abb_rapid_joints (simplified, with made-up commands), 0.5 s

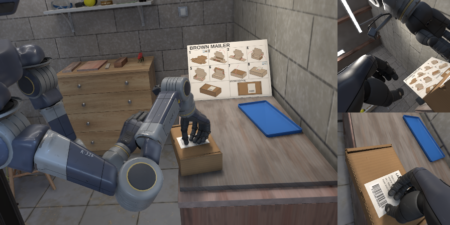R joints 15 67 -63 79 55 -81 23, 547 12 918, -17 2 -99, 84 53 -13, 15, tips 15 31 124, 21 62 125, 4 61 124, -13 62 121, -28 65 109. L joints -32 15 -34 86 -104 -105 62, 428 71 958, 60 74 -30, -35 -9 -93, 25, tips 20 -36 125, 21 -71 126, 4 -80 125, -13 -81 122, -28 -82 109. Torso joints 528. Base. Camera 326 -771 1390, 18 89 -41, 97 -24 -9
T_ROB_R: MoveAbsJ [14.9,67.4,-62.5,78.8,55.3,-80.5,22.5], v10, fine, tool0;
T_ROB_R: g_MoveTo 15.0;
T_ROB_R: Set_thumb [14.8,31.1,124.3];
T_ROB_R: Set_index [20.9,61.8,125.4];
T_ROB_R: Set_middle [4.2,60.5,124.4];
T_ROB_R: Set_ring [-12.7,62.4,121.2];
T_ROB_R: Set_little [-27.7,64.6,109.3];
T_ROB_L: MoveAbsJ [-31.8,14.9,-34.3,86.4,-103.9,-105.5,62.3], v10, fine, tool0;
T_ROB_L: g_MoveTo 24.5;
T_ROB_L: Set_thumb [19.6,-35.9,124.9];
T_ROB_L: Set_index [21.3,-70.8,125.6];
T_ROB_L: Set_middle [3.9,-80.1,125.3];
T_ROB_L: Set_ring [-12.6,-81.1,121.5];
T_ROB_L: Set_little [-27.8,-82.4,109.2];
Set_torso [527.5];
Set_base [0.0,0.0,0.0];

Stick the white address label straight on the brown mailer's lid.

T_ROB_R: MoveAbsJ [14.6,71.4,-61.4,78.9,58.3,-83.4,23.7], v60, fine, tool0;
T_ROB_R: g_MoveTo 16.5;
T_ROB_R: Set_thumb [14.9,31.2,124.3];
T_ROB_R: Set_index [21.0,61.9,125.2];
T_ROB_R: Set_middle [4.0,62.7,125.4];
T_ROB_R: Set_little [-27.6,65.1,109.4];
T_ROB_L: MoveAbsJ [-31.8,15.0,-34.3,86.7,-103.9,-105.4,62.0], v10, fine, tool0;
T_ROB_L: g_MoveTo 24.1;
T_ROB_L: Set_thumb [19.4,-35.9,124.9];
T_ROB_L: Set_middle [3.9,-80.2,125.2];
T_ROB_L: Set_ring [-12.6,-81.3,121.6];
T_ROB_L: Set_little [-27.7,-82.4,109.2];
Set_torso [525.7];
Set_base [0.0,-0.1,0.0];
